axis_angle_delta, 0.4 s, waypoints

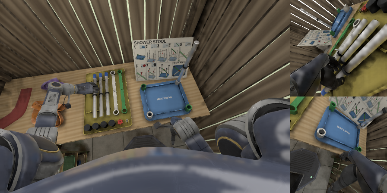R 167 -168 927, -40 2 -92, 88 -26 -39, 96, tips 15 -12 123, 21 106 124, 4 106 125, -13 107 122, -28 104 102. L 519 329 843, 35 -7 -93, -9 99 -10, 28, tips 15 -26 124, 21 -68 125, 4 -68 125, -13 -69 121, -28 -71 109. Base. Head -6 64. Camera 94 -6 1566, 44 -5 -90, -11 -99 0

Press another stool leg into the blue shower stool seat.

right position: 0.0 -0.1 0.0
left position: 0.0 0.0 -1.2; rotation: 0.33 -0.42 0.85 0.1; gripper: 2.8; thumb: 0.0 0.0 0.0; index: 0.0 0.1 0.0; middle: 0.0 0.0 0.0; ring: 0.0 0.0 0.0; little: 0.0 0.0 0.0
base: 0.0 0.0 0.0
head: 0.1 -0.2
